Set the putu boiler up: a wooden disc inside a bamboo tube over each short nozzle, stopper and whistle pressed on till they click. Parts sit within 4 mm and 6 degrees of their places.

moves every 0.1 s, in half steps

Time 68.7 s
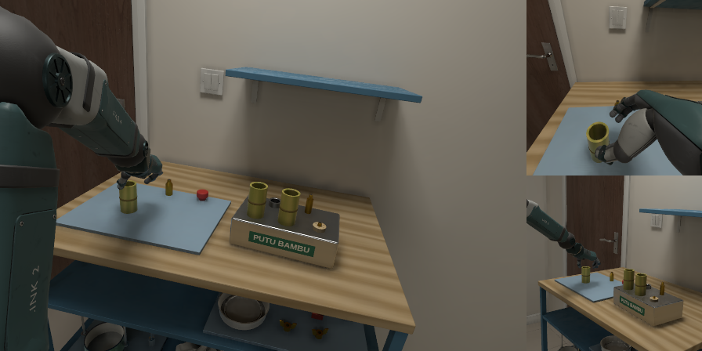C522 R427589433447578534555500583057t515511624i524583625m506583625e450511311

R477534515500496500500
R481530513500496500500
R485522509
R489514507
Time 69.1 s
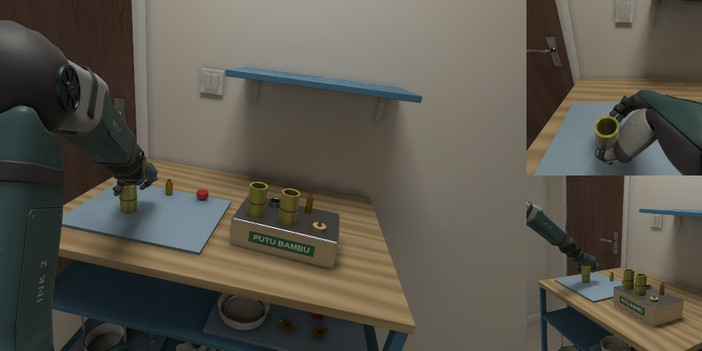C522 R423596436447578533553500585057t515511624i524583625m506583625e449514316

R495508503
hold
hold
Rt500501500i500499500m500499500
R500500500t500505500i500495500m500495500
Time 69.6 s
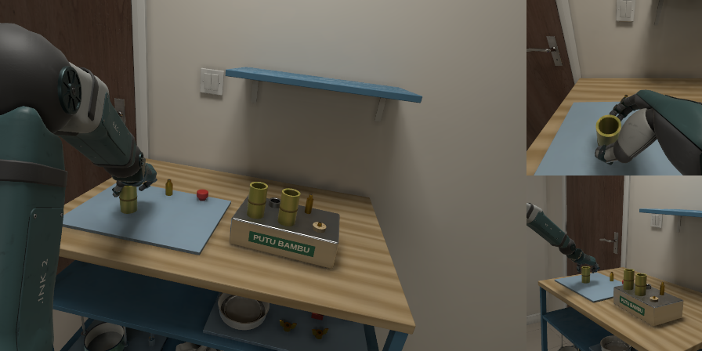C522 R422597436446578533553500585057t515511624i524583625m506583625e449514317

hold
Rt500505500i500495500m500495500
Rt500504500i500495500m500495500
Rt500504500i500495500m500495500
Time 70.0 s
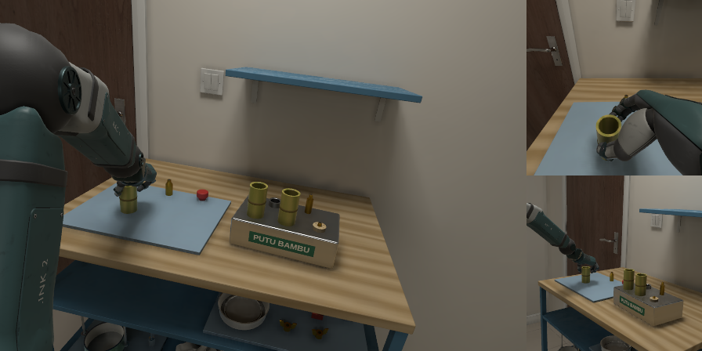C522 R422597436446578533553500585045t515516624i524577625m506577625e449514317

Rt500504500i500495500m500495500
Rt500504500i500495500m500495500
Rt500500499i501500500m500499500
Rt501509499i500497500m500497499
Rt501517497i499494499m500494498
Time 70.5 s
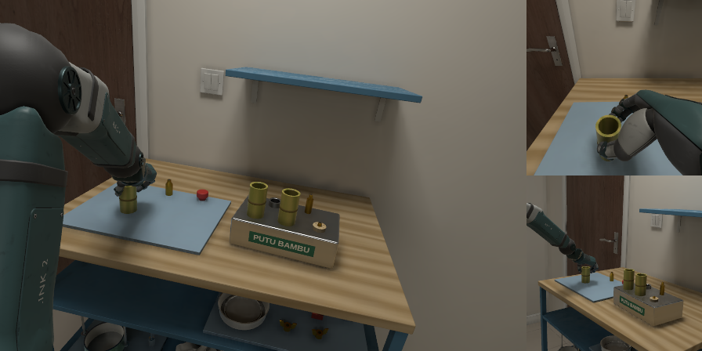C522 R422597436446578533553500585040t515517624i524573625m506573625e449514317

Rt502522496i498490498m500491497
Rt501520496
R500494500t501521495i499488497m500489496
R500484500m500489497
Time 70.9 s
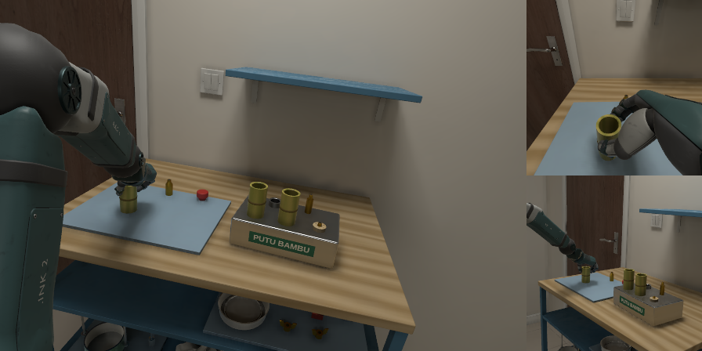C522 R422597436446578533553500585037t515520624i523573625m506572625e449514317

R498470493
R493460484500498500500
R489452466501496498500
R487446443500496500500
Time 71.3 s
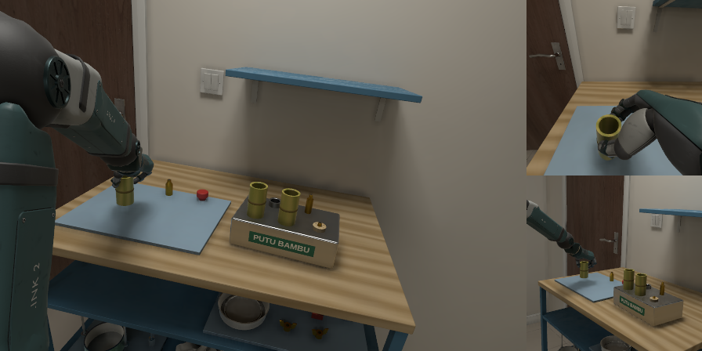C522 R421590434446578533552500585037t515520624i524572625m507572625e449511311

R499444429
R517444429500502500500
R543446442500506500500
R565448452498512499500
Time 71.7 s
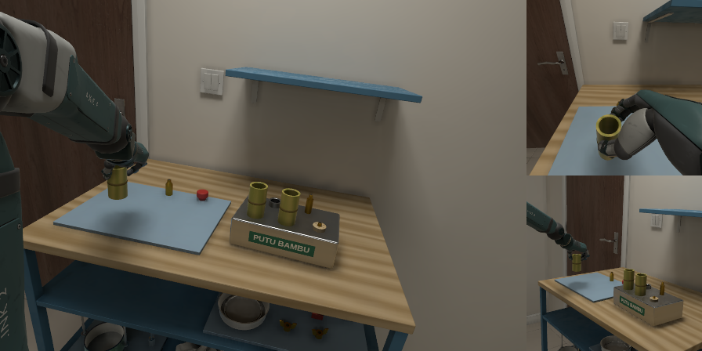C522 R425577419446577534553500585037t515520624i524572625m507572625e452507293

R583452465498516499500
R596456478498520499500
R603460488500522500500
R606464497500522500500
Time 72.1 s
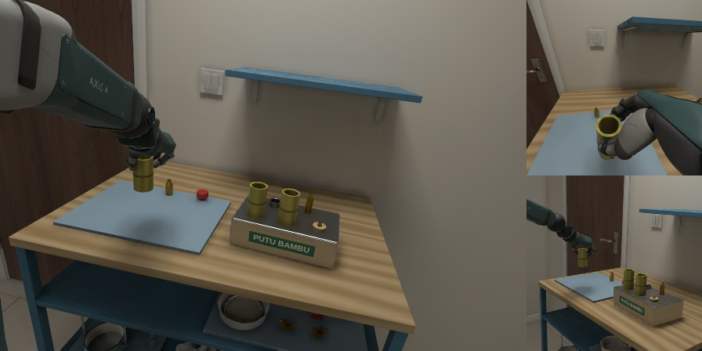C522 R444567413451577540564500577037t515520624i524572625m507572625e454506283

R608468501498522499500
R610472505498524499500
R613472507500524500500
R613474507500524500500
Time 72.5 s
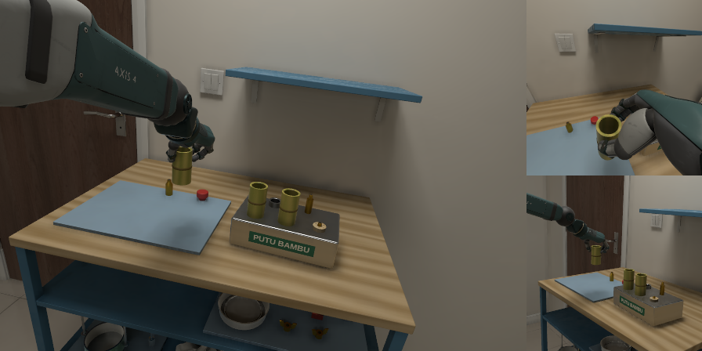C522 R466560414458578548576500566037t515520624i524572625m507572625e454506283

R613478510500522500500t503521495m499489497
R615480511501522498500
R616482510501522498500
R615484509500520500500
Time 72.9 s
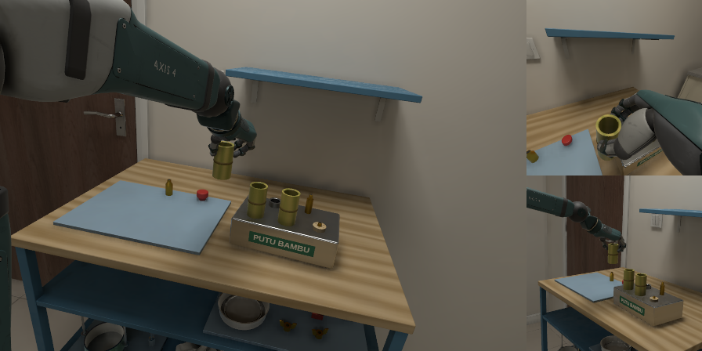C522 R489556417466577554585500553037t516520624i524572625m506571625e456506288

R615486509498520499500
R615488509500520500500
R616492504501520498500
R614494500501518498500
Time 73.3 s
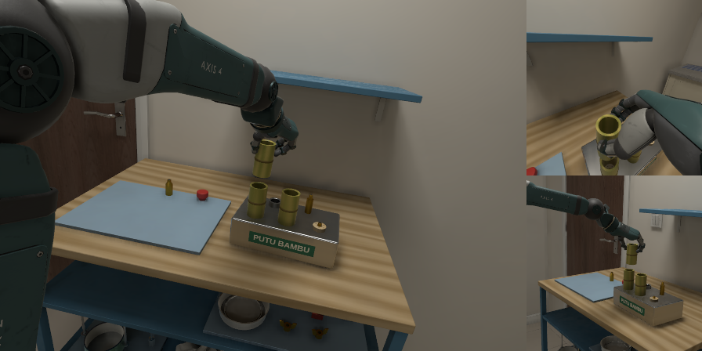C522 R513553419474578557592501540037t516520624i524572625m506571625e462507296

R613498497501518498500
R613506492500518500500
R603516481500518500500
R591528471501516498500t500522495m500490497
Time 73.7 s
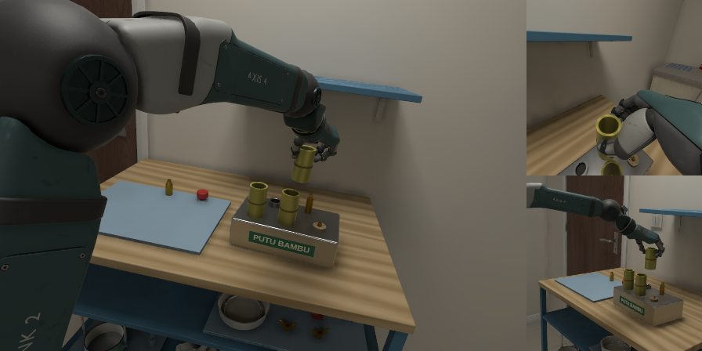C522 R533554419481578560596501529037t516520624i524572625m506571625e469510302

R570542462501514498500
R547554456500512500500
R527560458500508500500
R511562468
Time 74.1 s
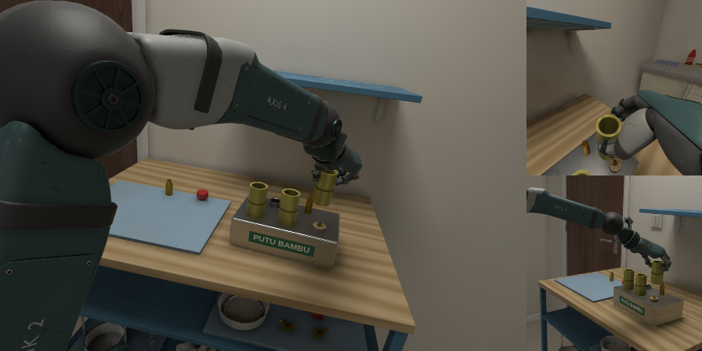C522 R546564411487578562598501520037t515520624i524572625m506571625e471510301

R504554480500502500500
R502538491
R501520498
hold
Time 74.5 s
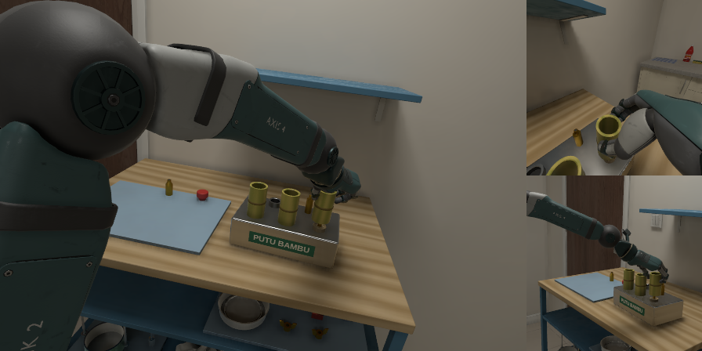C522 R547574408488578562598500518037t515520624i524572625m506571625e472510301

hold
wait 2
R500500500498500499500
R500500497496496499500
R500502497493496499500
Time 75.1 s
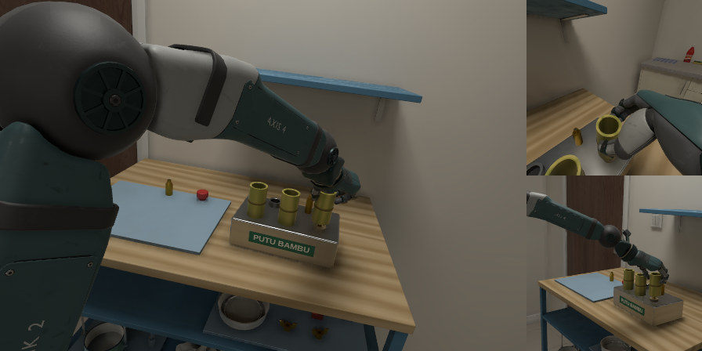C522 R547574407488579561598500520037t515520624i524572625m506571625e472510302

R500506500
R500510500497498500500
R500512500
R500512500500500500500
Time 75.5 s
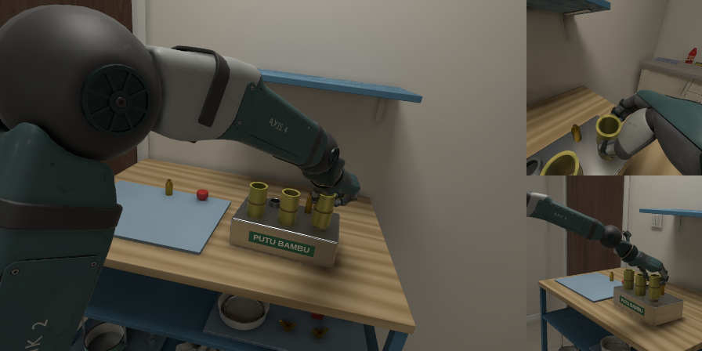C522 R547576407487580558598500521037t515520624i524572625m506571625e472511302

R500514500
R500512500
R500510500
R500512500
